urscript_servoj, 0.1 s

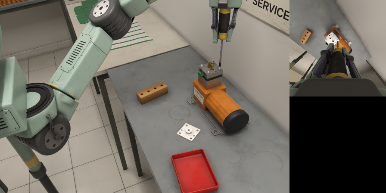R joints -37 119 79 56 -110 -115 -75, 799 49 280, 0 0 -100, 76 -65 0, 24. Torso joints 618. Base. Camera 375 -552 665, 19 74 -64, 93 -34 -11
servoj([-0.6483, 2.0765, 1.3749, 0.9761, -1.9158, -1.9992, -1.3145])
rq_move(203)
set_torso([0.618])
set_base([0.000, 0.000, 0.0000])

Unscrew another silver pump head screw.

servoj([-0.6406, 2.0645, 1.3558, 0.9722, -1.8933, -2.0148, -0.7798])
rq_move(255)
set_base([0.000, 0.000, 0.0001])
